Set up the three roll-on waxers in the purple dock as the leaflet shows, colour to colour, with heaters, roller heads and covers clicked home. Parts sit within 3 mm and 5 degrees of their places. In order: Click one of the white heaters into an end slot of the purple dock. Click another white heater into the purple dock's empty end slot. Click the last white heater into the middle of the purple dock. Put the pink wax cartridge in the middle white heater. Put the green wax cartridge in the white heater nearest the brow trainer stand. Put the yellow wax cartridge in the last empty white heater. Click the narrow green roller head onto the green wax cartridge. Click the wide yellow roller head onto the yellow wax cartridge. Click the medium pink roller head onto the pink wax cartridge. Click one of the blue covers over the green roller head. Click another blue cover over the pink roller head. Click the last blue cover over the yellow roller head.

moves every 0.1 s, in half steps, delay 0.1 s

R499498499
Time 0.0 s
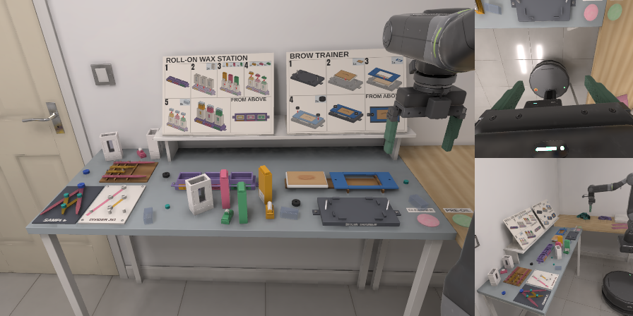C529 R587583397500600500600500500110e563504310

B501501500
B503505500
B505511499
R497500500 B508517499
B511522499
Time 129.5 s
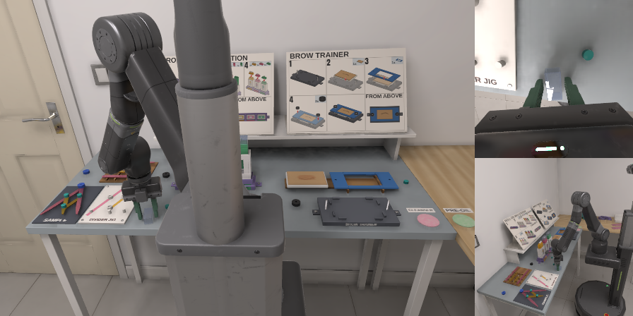C529 R419662451500600500598500518038e444524411

hold
R500498500500500500462
hold
R501500499
hold
hold
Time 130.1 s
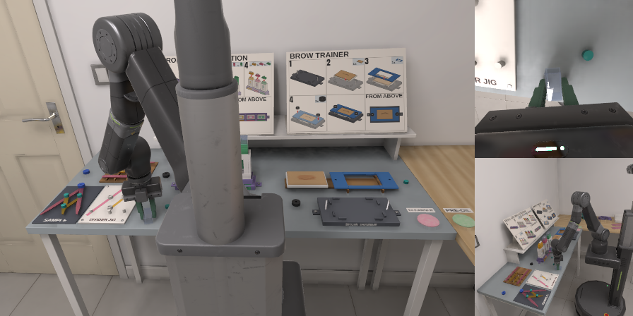C529 R419662451500600500598500518025e443524411

hold
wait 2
R501468499
R503438500500498500500
R504424504500488500500
R509426511500476500500
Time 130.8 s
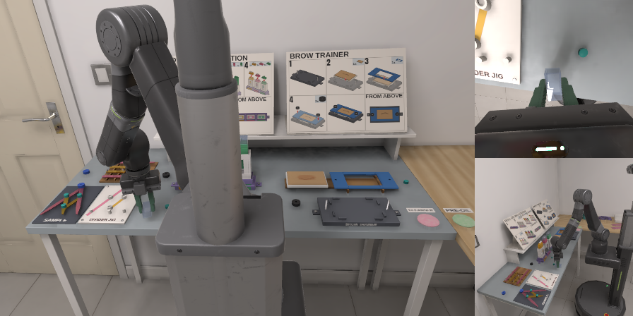C529 R419654451500600500598500519025e447520408

R514430523500466500500
R521436532500462500500
R524440541500462500500
R526444545500462500500
R529448548501462499500
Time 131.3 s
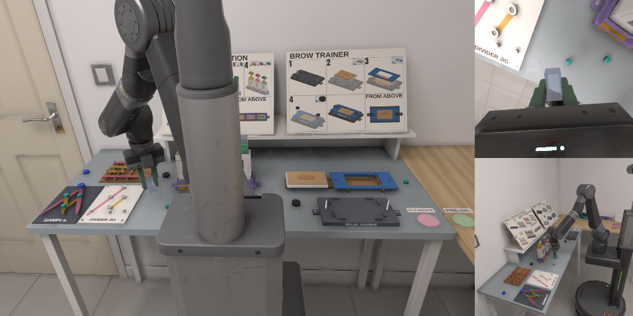C529 R423636459500600500587501550025e459514403

R532452551501462499500
R533452552500462500500
R533454552500464500500
R533456552500464500500
R533456552500462500500
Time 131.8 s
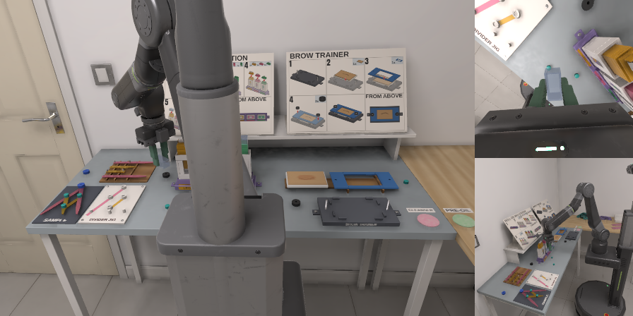C529 R431624473500600500565500576025e465512405

R534456553500462500500
R534456553501462499500
R533458552501462499500
R533460552500462500500
R534464553500464500500
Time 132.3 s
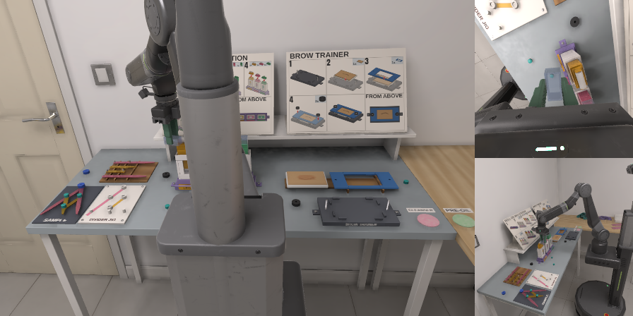C529 R440612488500600499534500594025e469513409

R533474552500466500500
R524494538501472501500
R516508524501480501500
R507510510501490499500
R503504500501496499500
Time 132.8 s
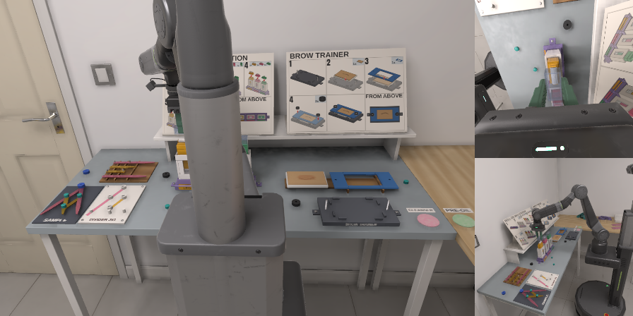C529 R446610498500600499509501600025e471515416

R501498496
hold
R501498499
hold
R501508499
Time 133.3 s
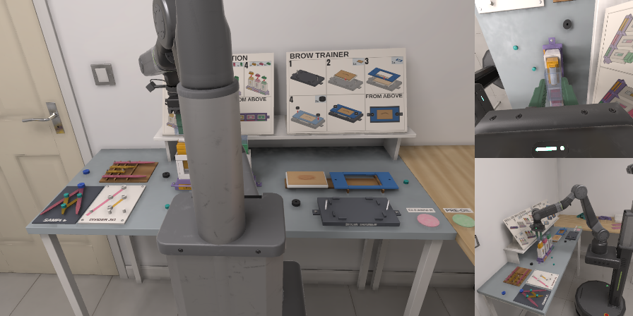C529 R446610498500600500508500600025e470515416

R500524497
R500534497
R501534496
R503526497
R501520499
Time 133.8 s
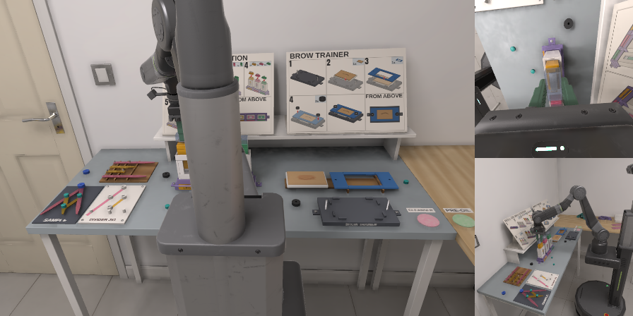C529 R446617498500600500508500600025e469517418

R501516499
R501516496
R503524497
R501530499
R501526499
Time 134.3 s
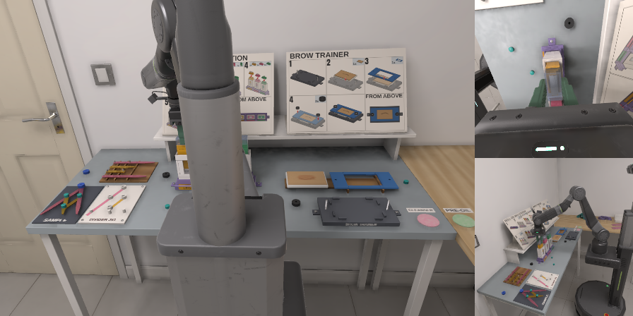C529 R446620498500600500508500600025e469518420

R501526499499500501500
R501518499
R501506499
R501500499
hold
